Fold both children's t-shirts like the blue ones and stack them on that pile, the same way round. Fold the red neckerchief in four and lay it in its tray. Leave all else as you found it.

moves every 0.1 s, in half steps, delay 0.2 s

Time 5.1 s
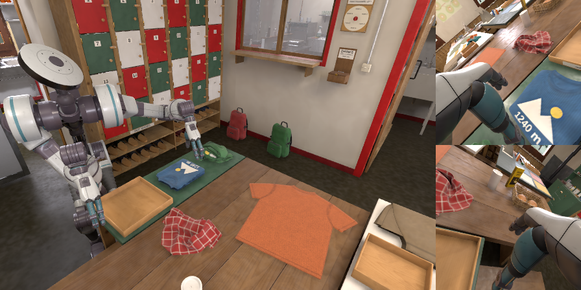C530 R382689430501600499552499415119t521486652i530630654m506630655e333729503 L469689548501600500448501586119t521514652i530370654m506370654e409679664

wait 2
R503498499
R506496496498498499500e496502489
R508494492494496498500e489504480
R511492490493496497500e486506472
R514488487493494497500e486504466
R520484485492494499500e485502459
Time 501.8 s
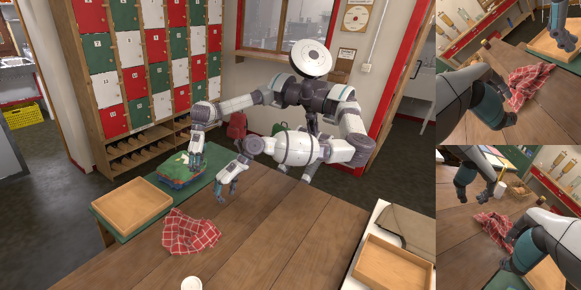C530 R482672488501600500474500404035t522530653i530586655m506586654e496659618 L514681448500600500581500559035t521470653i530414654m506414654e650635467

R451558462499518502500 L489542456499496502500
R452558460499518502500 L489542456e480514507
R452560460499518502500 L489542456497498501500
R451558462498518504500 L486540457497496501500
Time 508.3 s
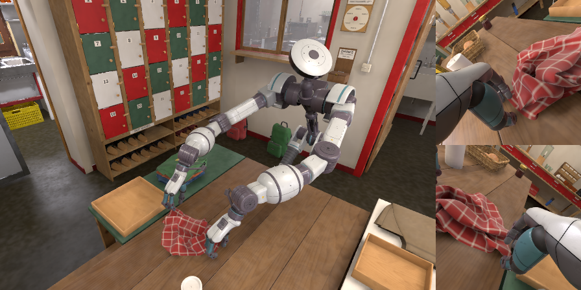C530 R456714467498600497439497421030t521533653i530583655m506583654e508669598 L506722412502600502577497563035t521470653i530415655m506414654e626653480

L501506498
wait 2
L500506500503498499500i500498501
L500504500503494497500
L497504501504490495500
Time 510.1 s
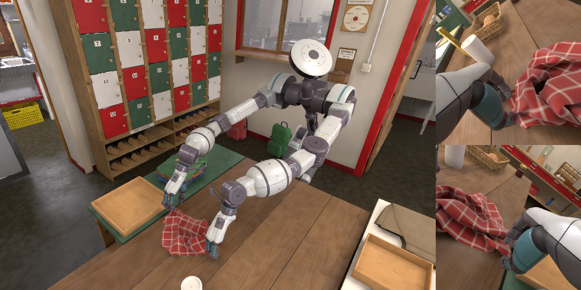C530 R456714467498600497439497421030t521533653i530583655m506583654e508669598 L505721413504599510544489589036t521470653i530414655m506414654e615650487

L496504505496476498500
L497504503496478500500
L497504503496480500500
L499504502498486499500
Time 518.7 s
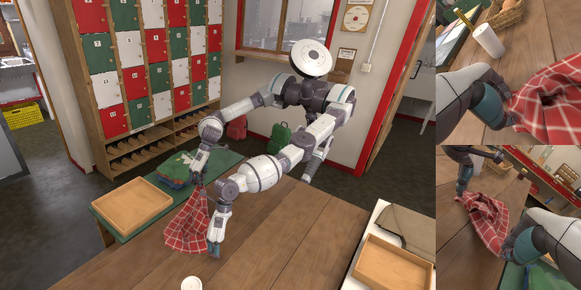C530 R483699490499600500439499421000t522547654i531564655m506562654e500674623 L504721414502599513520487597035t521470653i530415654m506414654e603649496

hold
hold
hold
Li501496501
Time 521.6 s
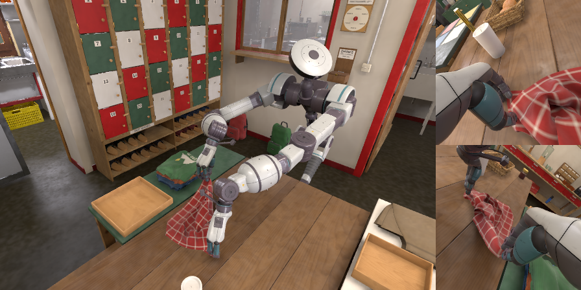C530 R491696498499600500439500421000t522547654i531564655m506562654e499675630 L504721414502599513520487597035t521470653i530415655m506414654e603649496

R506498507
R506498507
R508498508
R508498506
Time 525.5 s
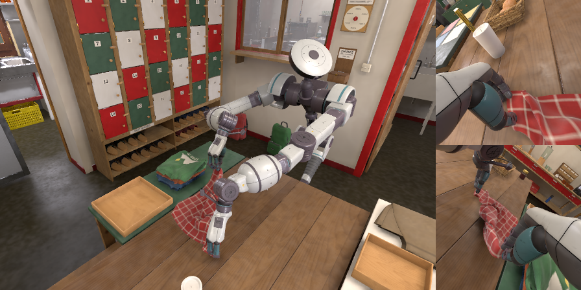C530 R505690513501600500439500421000t522547654i531564655m506562654e497675641 L504721414502599513519487597035t521470653i530415655m506414654e603649496

R531510509497500503500 Li500496501
R544516515497500503500e503510514
R554526517496500505500e504514515
R556530516496500505500
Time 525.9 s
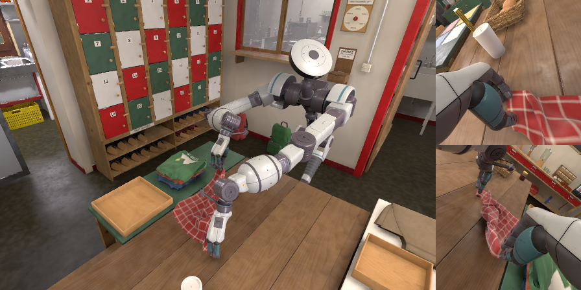C530 R509692514499600498439497421000t522547654i531564655m506562654e497676642 L503721414502599513519487597035t521470653i530415655m506414654e603649496

R555534513496500505500
R550538511494500504500 Li500497501
R544544508493500506500
R541546507490500509500
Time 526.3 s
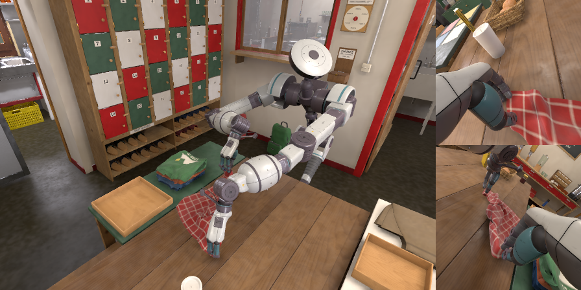C530 R521698517495600494439492421000t522547654i531564655m506562654e499680645 L503721414502599513520487597035t521470653i530414655m506414654e603649496

R540552504487500510500
R536558502487500510500e519536521
R528558501490500509500e518532519 Li500496500
R522552499491500507500e516530518
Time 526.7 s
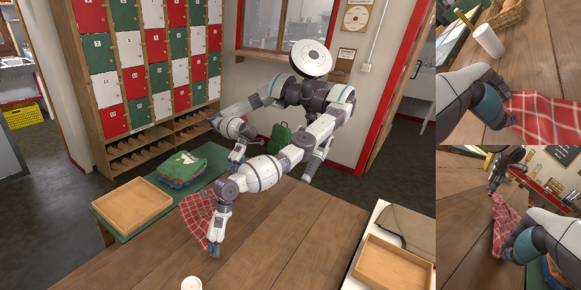C530 R529708518489598486440482422000t522547654i531564655m506562654e503687648 L503721414502599513520487597035t521470653i530415655m506414654e603649496

R514540497493500506500e514524513
R508526497494500504500e509516508
R503512499
R500506500
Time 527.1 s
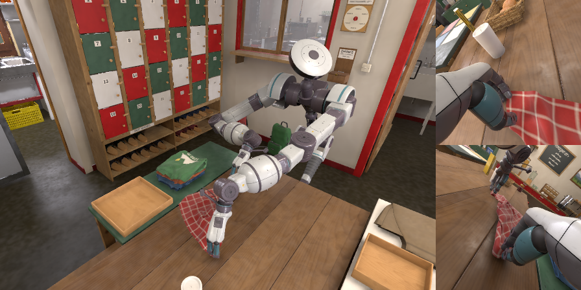C530 R533717518484597480441475423000t522547654i531563655m506562654e506694651 L503721414502599513520487597035t521470653i530414654m506414654e603649496

Li500497501
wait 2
Rt501511496i499495498m500502499
Rt500496498i499513501m500514500
Rt500484499i499521500m500521501
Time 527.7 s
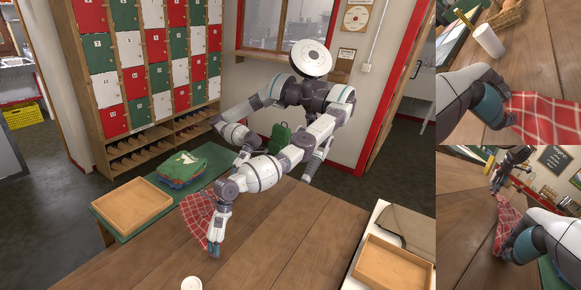C530 R534718518484596479441474424000t522547654i531563655m506562654e507695652 L503721414502599513520487597035t521470653i530414655m506414654e604649496

Rt500481500i499522499m500517500 Li501497501
Ri500515499m500514501
Rt500494500i500506499m500507500
hold
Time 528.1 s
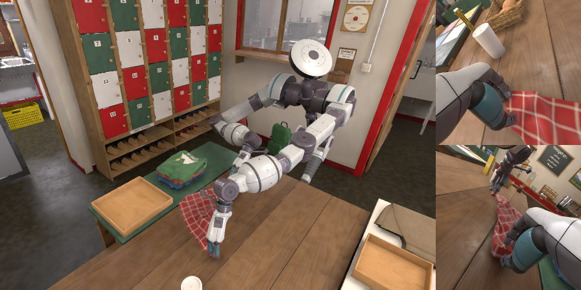C530 R534718518484596479441474424030t521532653i530584655m506582654e507695652 L503721414502599513520487597035t521470653i530414655m506414654e604649496

Rm500501500
hold
hold
hold
Li500497500
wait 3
R500500500
R502490501 Li500497501
R503478503
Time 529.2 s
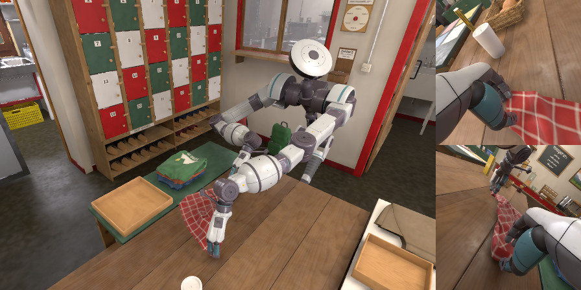C530 R534718518484596479441474424038t521529653i530587654m506587655e506695652 L503721414502599513519487597035t521470653i530414654m506414654e604649496

R503464503
R504454502
R499446497e487476479
R494446493e485472478
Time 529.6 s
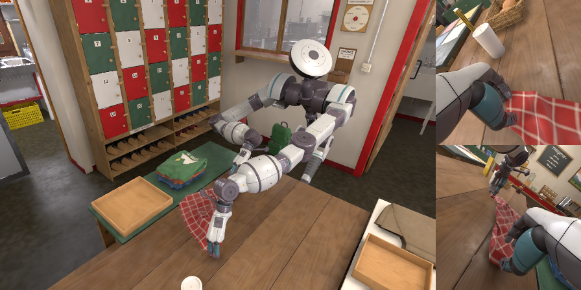C530 R534714519484596479441473424038t521529653i530587654m506587655e506693652 L503721414502599513519487597035t521470653i530414654m506414654e604649496

R494464493
R498486495
hold
hold
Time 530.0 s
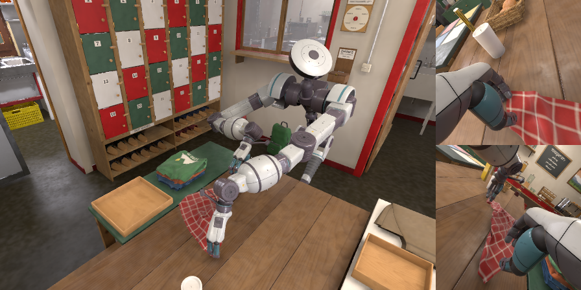C530 R534703518484596479441473424038t521529653i530587654m506587655e503689648 L503721414502599513520487597035t521470653i530414655m506414654e603649496

Lt500499500i500499501m500501500
L501508498501502498500t500496500i500504500m500504500
L500506496503504499500i500502500m500501500
L497508497500504500500t500499500i500501500
L498508499494502499500t500498500i500502500m500502500
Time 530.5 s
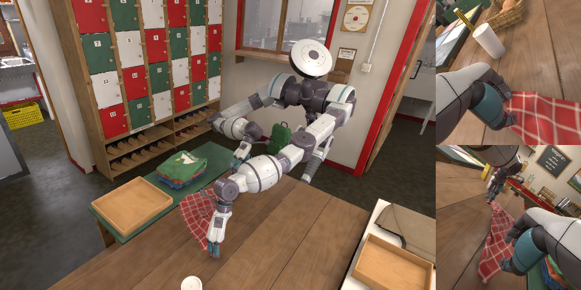C530 R534703518484596479441474424038t521529653i530587654m506587655e503689648 L504721414503599513520487597033t521469653i530416655m506415654e603649497

L503508499488500502500t500495499i500503500
L502508501483500504500t500499500i500499500m500501500
L503508503483500504500t500499500i500500501
L502508505483500504500t500502500i500497500m500501500
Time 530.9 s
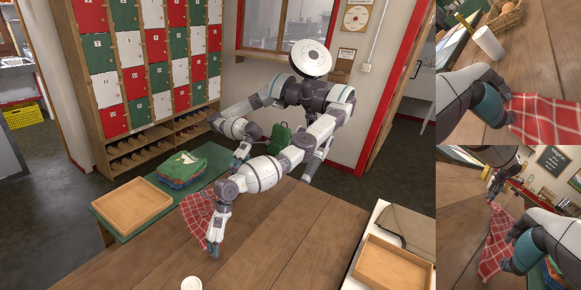C530 R534703518484596479441474424038t521529653i530587654m506587655e503689648 L503721413503599510522490597028t521466653i530419654m506417654e606650494

L501506503t500501500i500497501m500501500
L500506500496500500500
hold
L500506500t500501501i500501500
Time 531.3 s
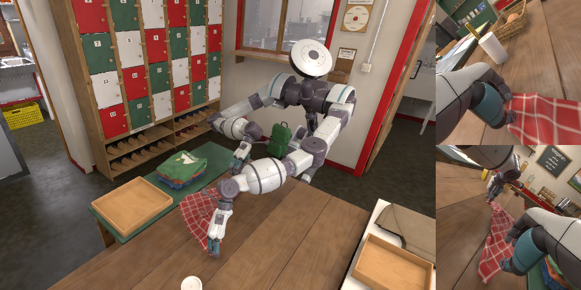C530 R534703518484596479441474424038t521529653i530587654m506587655e503689648 L503722414500600498522502598025t521464653i530420654m506418654e614651487

L500506500
hold
hold
Lt500500501i500502500m500501500
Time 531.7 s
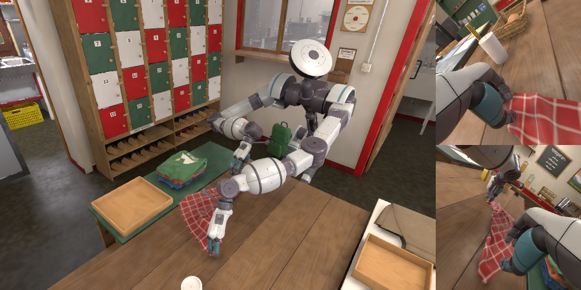C530 R534703518484596479441474424038t521529653i530587654m506587655e503689648 L503722414500600497521503598026t521464653i530419655m506419654e614651487

Lt500496500i500505500m500504500
Lt500495500i500506500
Lt500494500i500506500m500505500
Lt500494500i500506500m500505500
Lt500493499i500506499m500505500
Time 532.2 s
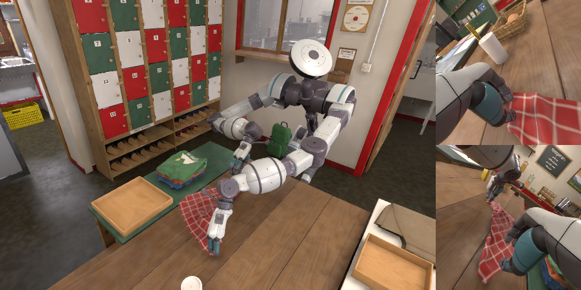C530 R534703518484596479441474424038t521529653i530587654m506587655e503689648 L503722414500600497522503598019t521462654i530424655m506422654e614651487

Lt500492499i500506500m500505500
Lt500493499i500506500m500505500
L501506498t500494499m500505500
Lt500494500i500506500m500505500
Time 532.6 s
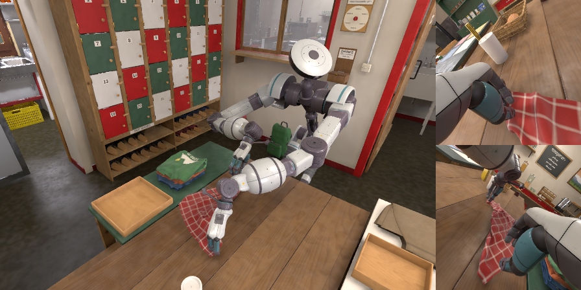C530 R534703518484596479441474424038t521529653i530587654m506587655e503689648 L503722414500600497521503598007t521457654i530431655m506428654e614651487

Li500506499m500505500
Lt500495500m500505500
Lt500493499m500505500
Lt500492499m500505500
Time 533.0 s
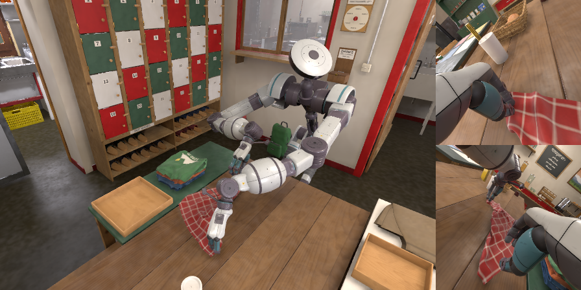C530 R534703518484596479441474424038t521529653i530587654m506587655e503689648 L503722414500600497522503598000t521453654i530437655m506434655e615651487

Lt501492498i500504499m500501499
Lt502487496i500509497m500502498
Lt502482493i499513495m500503497
Lt502483494m500504498
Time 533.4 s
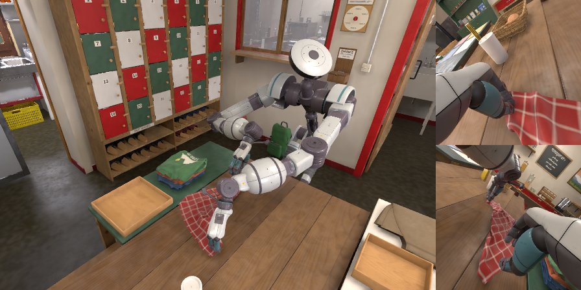C530 R534703518484596479441474424038t521529653i530587654m506587655e503689648 L503722414500600497521503598000t521450654i530436655m506438654e615651487

hold
L499506497
hold
L501508498
hold
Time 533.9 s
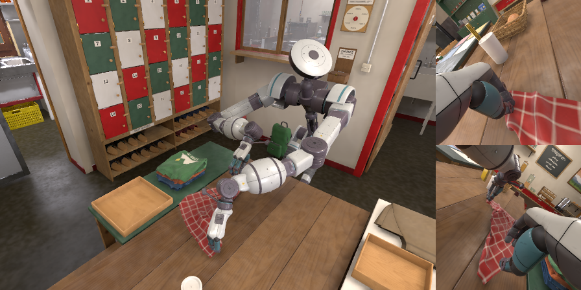C530 R534703518484596479441474424038t521529653i530587654m506587655e503689648 L503722414500600497521503598000t520449653i530437655m506439653e614651487

L501506498500500500500
hold
L501508498
hold
hold
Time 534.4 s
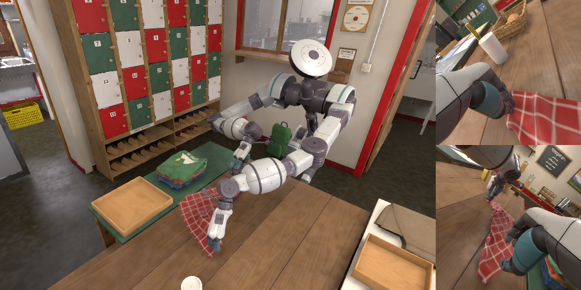C530 R534703518484596479441474424038t521529653i530587654m506587655e503689648 L503722414500600497521503598000t520449653i530437655m506439653e615651487

L501506498
hold
L501508498
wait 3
L501502498
L501498498
L501492498
L500484500
hold
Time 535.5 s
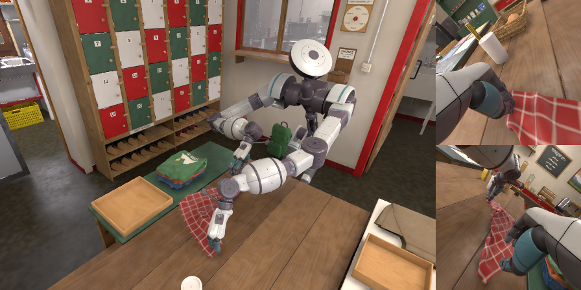C530 R534703518484596479441474424038t521529653i530587654m506587655e503689648 L503722414500600497521503598000t520449653i530437655m506439653e615651487

hold
hold
Lt501500500i500499500m500497501
Li500498500m500496501
